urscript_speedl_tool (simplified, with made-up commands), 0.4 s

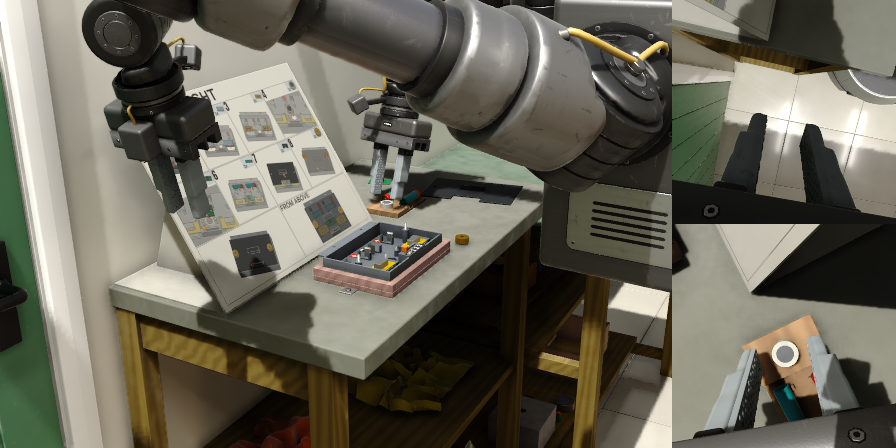R 70 446 1337, -18 97 -18, -70 0 71, 36. L -171 300 873, 14 97 22, 85 0 -53, 27. Base. Camera 486, -1 35 94, 100 3 0

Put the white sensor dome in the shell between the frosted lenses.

right: speedl(in_tool([-0.007, 0.001, 0.030, 0.00, 0.00, 0.00]), a=5)
right: rq_move(172)
left: speedl(in_tool([0.000, 0.000, 0.000, 0.00, 0.00, 0.00]), a=5)
left: rq_move(192)
set_base([0.000, 0.000, 0.000])
